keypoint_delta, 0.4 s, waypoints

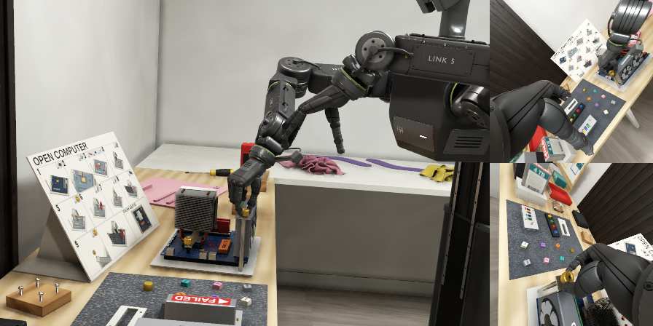R 22 355 1200, 0 100 0, -78 0 -62, 7, tips 9 25 105, 16 53 106, 6 38 58, -8 34 53, -18 34 47. L 139 163 998, 0 100 0, 95 0 -30, 81, tips 13 10 103, 18 -89 104, 3 -90 105, -11 -90 102, -24 -88 86. Base. Camera 513, 1 20 98, 100 -6 0

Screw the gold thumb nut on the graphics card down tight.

R501500500502499503495499497t504496499i496505500m500500499r500500499l500500500 L501501500499500501498499500 B500500500
